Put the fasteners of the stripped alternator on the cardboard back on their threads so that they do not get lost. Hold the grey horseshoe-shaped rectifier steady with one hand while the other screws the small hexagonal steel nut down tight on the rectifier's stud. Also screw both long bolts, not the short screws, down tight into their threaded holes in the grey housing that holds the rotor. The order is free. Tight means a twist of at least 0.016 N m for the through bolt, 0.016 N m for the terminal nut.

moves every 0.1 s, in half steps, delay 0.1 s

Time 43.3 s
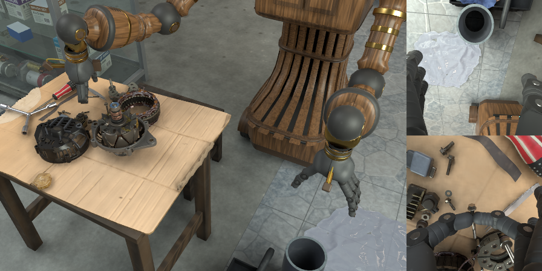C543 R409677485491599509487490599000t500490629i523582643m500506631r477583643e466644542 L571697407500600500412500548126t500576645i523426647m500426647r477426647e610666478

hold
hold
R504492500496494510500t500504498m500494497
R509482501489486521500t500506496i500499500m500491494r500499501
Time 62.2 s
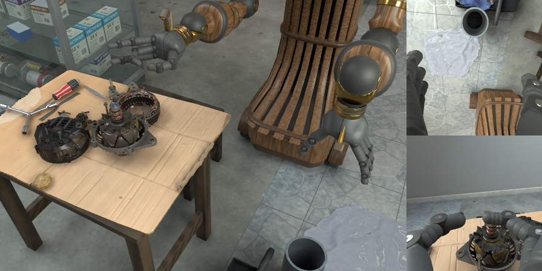C543 R460630452449500414414500551020t500480629i523602629m500518630r477603629e531648575 L571667407500600500412500548126t500576645i523426647m500426647r477426647e610636478

R500498500503500502500t500501499m500499500
R500500500519500519500t500502499m500498499r500499501
R502502501536500536500t500504498i500497503m500494497r500496503
R503504499551496550500t500501499i500500501m500498499r500499500
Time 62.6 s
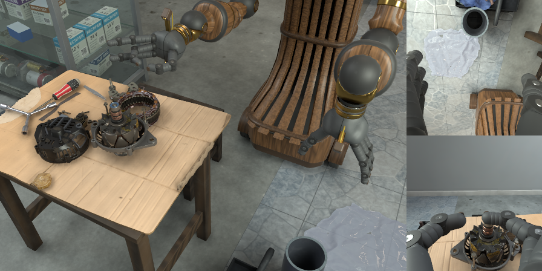C543 R460631452448503414415486551018t500481629i523602629m500516630r477602629e531648575 L571667407500600500412500548126t500576645i523426647m500426647r477426647e610636478

R501506498561494561500t500503499i500497503m500495499r500497502
R501508498565490566500t500500501i500501499m500502502r500503498
R501508498568486565500r500502499
R501508498568480565500r500502499
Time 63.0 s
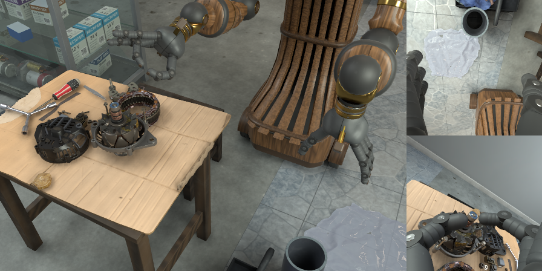C543 R461633452448519416433431526013t500483628i523601631m500514630r477602630e531648572 L571667407500600500412500548126t500576645i523426647m500426647r477426647e610636478

R503508499568476565500
R501508498568472565500i500502498
R501508498569468564500
R501508498567462563500
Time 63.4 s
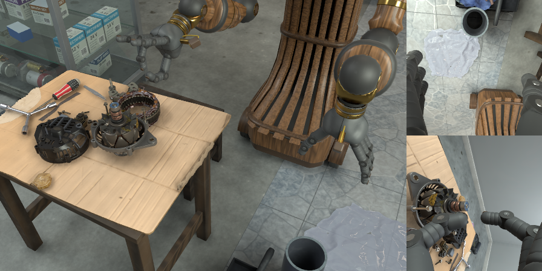C543 R461635451450536421477407472015t500483629i523601631m500516630r477602630e530648566 L571666407500600500412500548126t500576645i523426647m500426647r477426647e610636478

R501510498568458561500i500503497
R499510497567454560500
R500510496568450558500
R500510496569444556500
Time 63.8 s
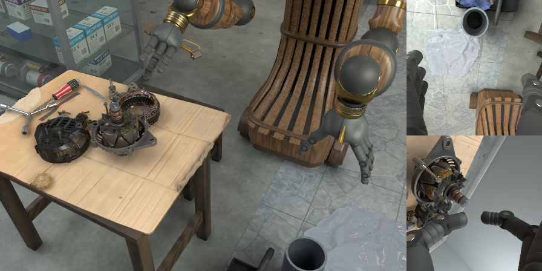C543 R461638451455553428533435432016t500482629i523601631m500516630r477602630e526647560 L571667407500600500412500548126t500576645i523426647m500426647r477426647e610636478

R499510497566440553500
R498512496566436550500
R496512495565432547500
R497514493564428542500
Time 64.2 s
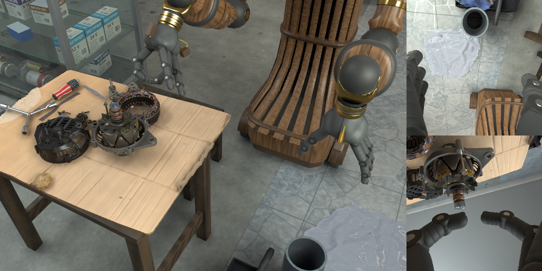C543 R461641450461570440581494441016t500482629i523601631m500516630r477602630e521644550 L571666407500600500412500548126t500576645i523426647m500426647r477426647e610636478

R497516493563426534500
R494516494562422529500
R494518494562420524500
R494524494561418516500
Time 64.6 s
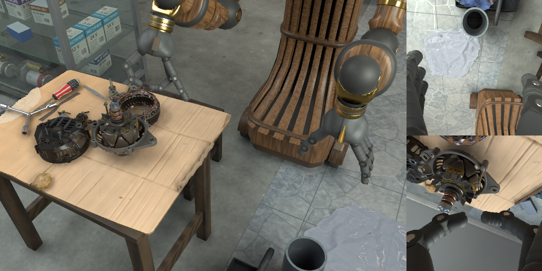C543 R460645449472586458595533503016t500482629i523601631m500516630r477602630e514640540 L571666407500600500412500548126t500576645i523426647m500426647r477426647e610636478

R494530491562418506500
R493530493558426498500
R494524494545444492500
R495516497529466492500
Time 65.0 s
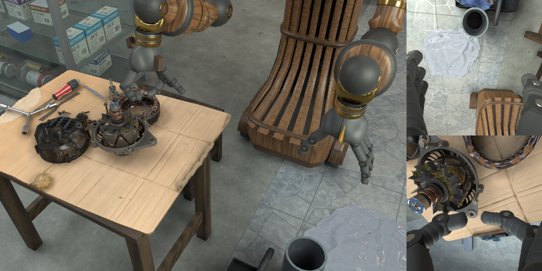C543 R459652448486598487572519566016t500482629i523601631m500516630r477602630e506630526 L571667407500600500412500548126t500576645i523426647m500426647r477426647e610636478

R498506499
hold
R502500501500500500500
hold
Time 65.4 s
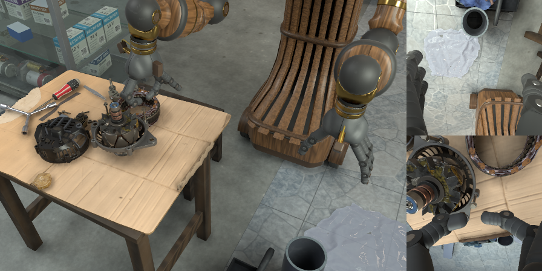C543 R459654448490599495566511575016t500482629i523601631m500516630r477602630e503626522 L571666407500600500412500548126t500576645i523426647m500426647r477426647e610636478

hold
R498508499
R497520498499500502500
R497526498
R497522498497502501500
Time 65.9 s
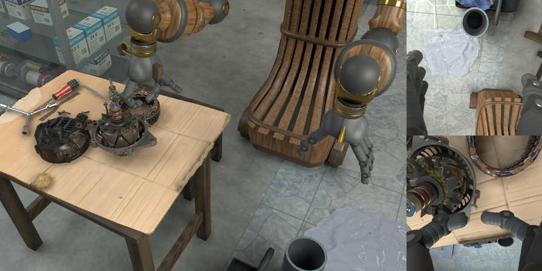C543 R458656448489599495566511575016t500482629i523601631m500516630r477602630e503626522 L571666407500600500412500548126t500576645i523426647m500426647r477426647e610636478

R497512498
R500502500500500500500
hold
hold
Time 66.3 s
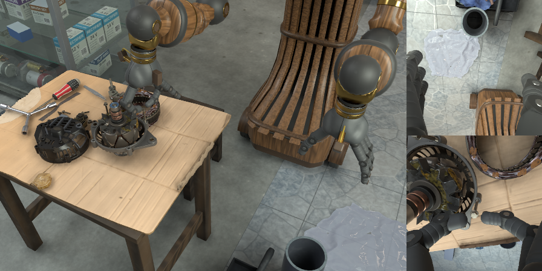C543 R458660448489599494566512574016t500482629i523601631m500516630r477602630e503627523 L571666407500600500412500548126t500576645i523426647m500426647r477426647e610636478

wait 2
R500500500
Rt500504500i500502498m500496500
R499500502t500505500m500495500
Rm500495500
Rt500504500m500495500
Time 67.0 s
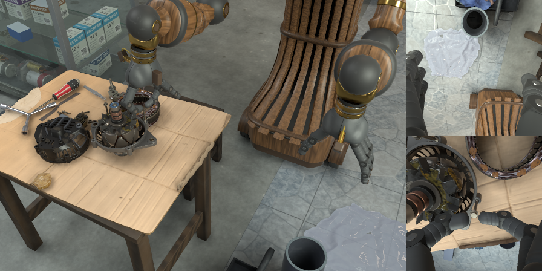C543 R458660448489599494566512574009t500486629i523600632m500512631r477602630e503627523 L571666407500600500412500548126t500576645i523426647m500426647r477426647e610636478

R500498500t500504500m500495500
Rm500495500
Rt500501500m500500499
Rt500501498i500502498m500496497r500500499
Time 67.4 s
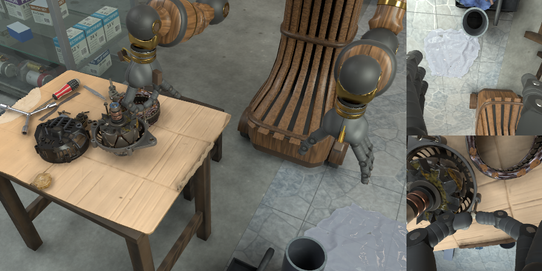C543 R458659448489599494566512574003t500488630i523600632m500509632r477602630e503627523 L571666407500600500412500548126t500576645i523426647m500426647r477426647e610636478

Rt500504497i500499501m500492495r500498502
Rt500505496i500496503m500489494r500494505
R500500500498506499500i500494505r500493505
R500500500495542497500t500506496i500493505r500493505
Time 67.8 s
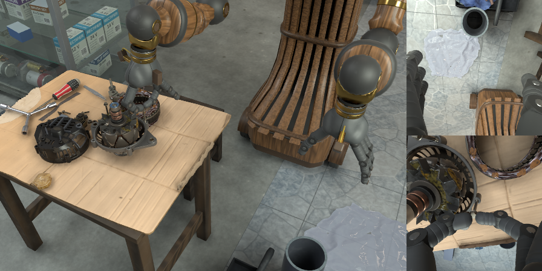C543 R458659448489599494566512574003t500488629i523597634m500509631r477597634e503627523 L571666407500600500412500548126t500576645i523426647m500426647r477426647e610636478

R500500500491580495500i500493505r500493505
R501500498490594494500r500493504
R499500497490596494500i500495503r500494504
R498500499490598494500
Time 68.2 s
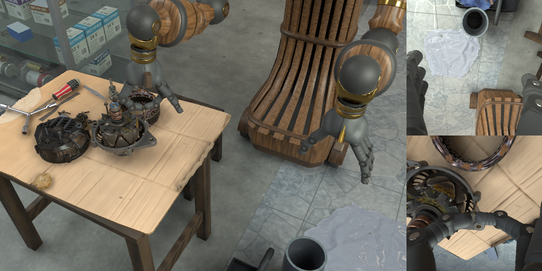C543 R458660447489599494596512524003t500488629i523590639m500509630r477587641e503627523 L571666407500600500412500548126t500576645i523426647m500426647r477426647e610636478

R500500500490598494500i500496502r500495502
R498500499490598494500i500496502r500498501
R498500499490598494500i500496502r500498501
R500500500489598495500i500496502r500496502
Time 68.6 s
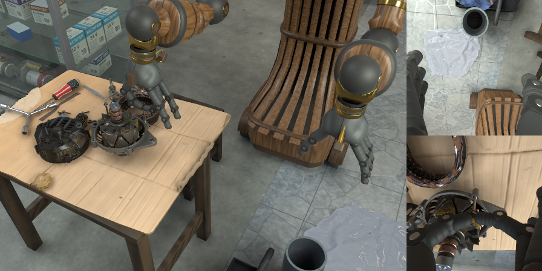C543 R458660447489599494586506450002t500488629i523584642m500508630r477583643e503627523 L571666407500600500412500548126t500576645i523426647m500426647r477426647e610636478

R500500500489598495500i500496502r500497501
R500500500490590494500
R500500500493556496500i500497501r500498501
Rt500504497m500492496
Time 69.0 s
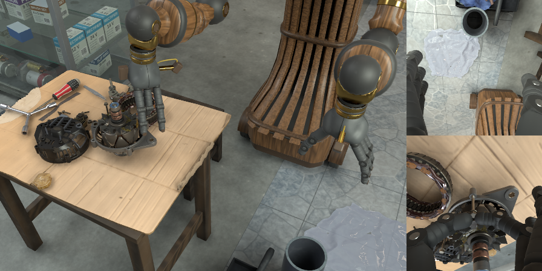C543 R458660447489599494535498406002t500489629i523580644m500508631r477580644e503627523 L571666407500600500412500548126t500576645i523426647m500426647r477426647e610636478

Rt500501499i500501500m500497499r500499500
R500500500500500500500t500499500i500502499m500501500r500501499
Rt500498500m500502500
Rt500496500m500504500r500501500
Rt500494500i500503498m500507500r500503499
Rt500496500i500512493r500511494
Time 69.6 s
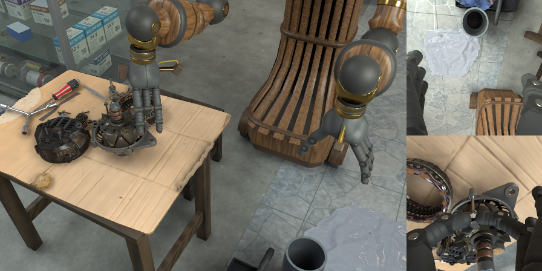C543 R458660447489599494531498405005t500487629i523580644m500510631r477580644e503627523 L571667407500600500412500548126t500576645i523426647m500426647r477426647e610636478

Ri500514492r500514492
Rt500499500i500513492r500513491
Ri500511492r500511491
R500498500500494500500i500508494r500508493
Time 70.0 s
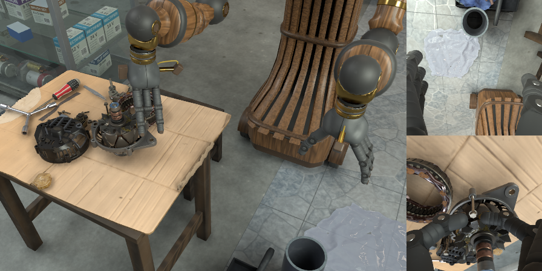C543 R458660447489599494531498405015t500483629i523594636m500515631r477593637e503627523 L571666407500600500412500548126t500576645i523426647m500426647r477426647e610636478

R502498501505458503500i500505495r500506495
R501498503509420505500
R502500501510406506500i500502498r500502499
R500500500510402506500i500502498
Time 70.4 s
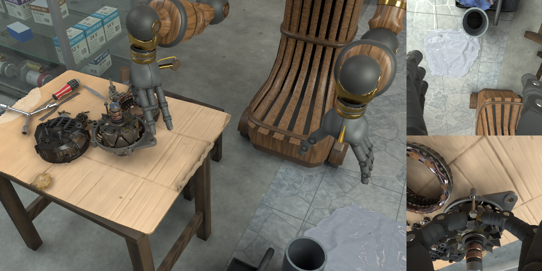C543 R458659447489599494560502420015t500483629i523599632m500516631r477601630e503627523 L571666407500600500412500548126t500576645i523426647m500426647r477426647e610636478

R500500500511402505500
R499498502511402505500
R501498503510402506500
R501500503510402506500i500503498
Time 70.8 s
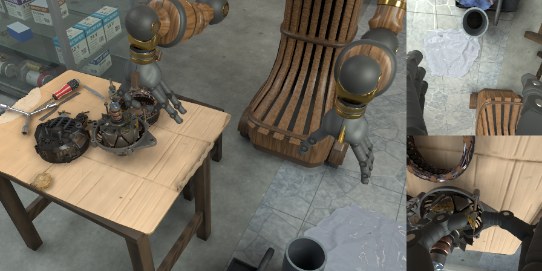C543 R458660447490599494598509483015t500483629i523598633m500516631r477603629e503627523 L571666407500600500412500548126t500576645i523426647m500426647r477426647e610636478

R500500500510402506500
R500498500510402506500i500504496
R499498502510410506500i500503497
R500500500507446504500
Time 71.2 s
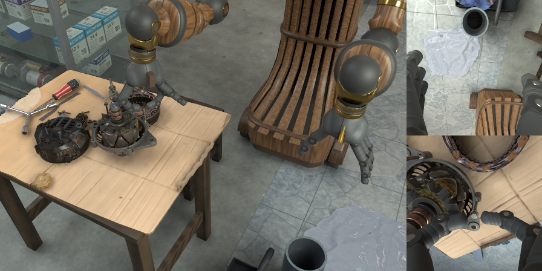C543 R458660448490599494582512556015t500483629i523600631m500516631r477602629e503627523 L571666407500600500412500548126t500576645i523426647m500426647r477426647e610636478

R500500500502482501500
hold
hold
R502498501
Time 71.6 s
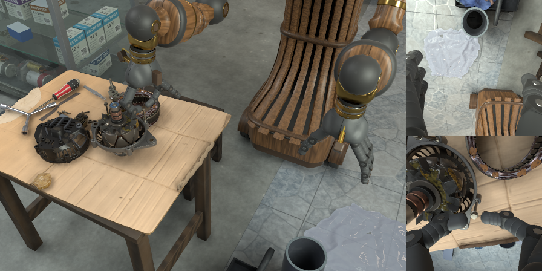C543 R458660448490599494566511574015t500483629i523602629m500516631r477602629e503627523 L571666407500600500412500548126t500576645i523426647m500426647r477426647e610636478

Rt500504500m500496500
Rt500505500m500495500
Rm500495500
Rt500504500m500495500
Rt500503500m500495500
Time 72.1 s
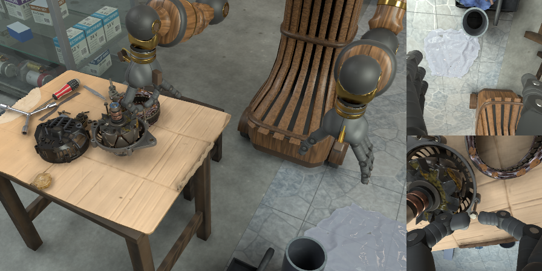C543 R458660448489599494566511574007t500486629i523602629m500511631r477602629e503627523 L571666407500600500412500548126t500576645i523426647m500426647r477426647e610636478

Rt500503500m500495500
Rt500504500m500495500
Rt500501499i500499501m500497498
Rt500503497i500495504m500493495r500497503
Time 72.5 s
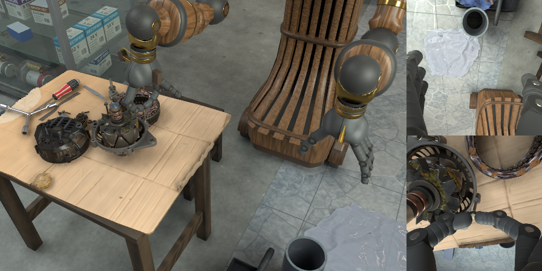C543 R458659448489599494566511574002t500488630i523602629m500508632r477602629e503627523 L571666407500600500412500548126t500576645i523426647m500426647r477426647e610636478

Rt500506495i500494505m500490492r500493506
R500500500499506502500i500494505m500490493r500492506
R500498500496542500500t500507496i500494505m500489494r500493506
R500498500491580495500i500493505r500494505
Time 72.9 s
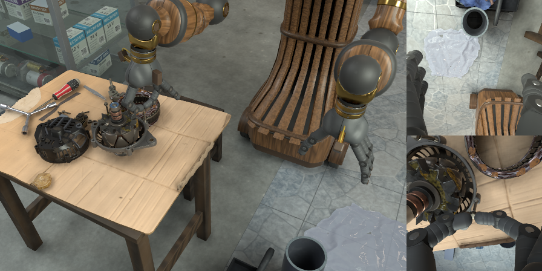C543 R458660448489599494567512573002t500488629i523597634m500508631r477597634e503627523 L571666407500600500412500548126t500576645i523426647m500426647r477426647e610636478

R500500500490594494500i500493504r500493504
R500500500490596494500i500493504r500495503
R501500498489598495500i500493504
R499500497489598495500i500493504
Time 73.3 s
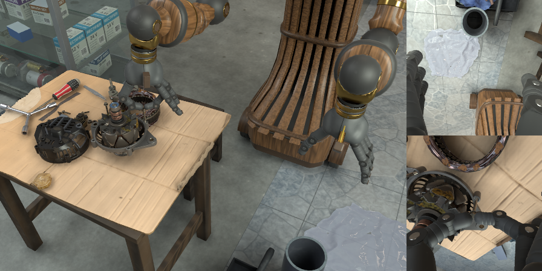C543 R458659448489599494598512514002t500488629i523588639m500508631r477586642e503627523 L571666407500600500412500548126t500576645i523426647m500426647r477426647e610636478

R498500499488598493500i500493504
R497500501488598493500i500493503
R498500499490598494500
R498500499490598494500
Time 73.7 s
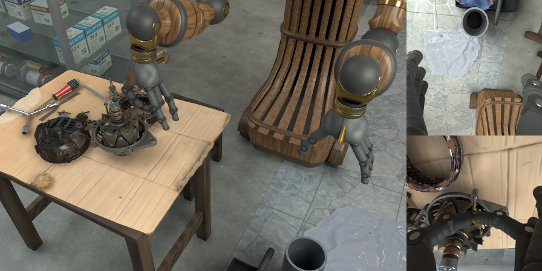C543 R458659447489599494581505442002t500488629i523580644m500508631r477584643e503627523 L571666407500600500412500548126t500576645i523426647m500426647r477426647e610636478

R498500499489590495500
R500500500492556498500
R500500500t500505497m500491495r500504497
Rt500502499m500497498r500502499
